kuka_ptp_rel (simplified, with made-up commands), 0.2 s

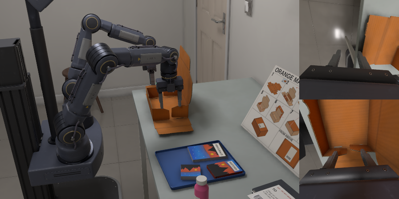R joints -12 29 12 81 -26 78 -58, 493 -118 74, 2 0 -100, 100 -3 2, 67. L joints 1 21 -8 90 -10 66 -7, 473 291 17, 2 -13 -99, -4 -99 13, 49. Torso joints 268. Base. Camera 237 -1474 733, 11 90 -42, 99 -15 -6

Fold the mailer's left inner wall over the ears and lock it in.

R: GRIP(70.1)
L: PTP_REL {A1 4.70, A2 -1.79, A3 2.48, A4 0.51, A5 9.26, A6 -0.40, A7 -7.27}
L: GRIP(51.3)
